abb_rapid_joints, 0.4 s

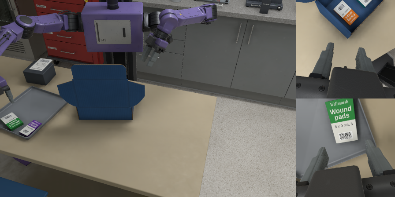R joints 113 38 50 43 -26 -106 -18, 634 -446 944, 0 0 -100, 75 -66 0, 72. L joints 145 71 59 122 -39 -78 13, 456 188 1056, 31 -46 -83, -83 -56 0, 44. Torso joints 660. Base. Camera 1507 191 1716, -76 0 -64, 0 100 0
T_ROB_R: MoveAbsJ [113.1,38.0,50.2,42.6,-25.8,-105.8,-17.6], vmax, fine, tool0;
T_ROB_R: g_MoveTo 72.3;
T_ROB_L: MoveAbsJ [144.5,70.8,58.6,121.8,-38.6,-77.5,13.5], vmax, fine, tool0;
T_ROB_L: g_MoveTo 44.2;
Set_torso [660.0];
Set_base [0.0,0.0,0.0];

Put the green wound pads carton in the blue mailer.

T_ROB_R: MoveAbsJ [109.2,36.0,49.9,41.1,-27.0,-101.2,-19.3], vmax, fine, tool0;
T_ROB_R: g_MoveTo 69.3;
T_ROB_L: MoveAbsJ [144.4,70.8,58.6,121.7,-38.6,-77.5,13.3], vmax, fine, tool0;
Set_base [-0.1,0.0,0.0];
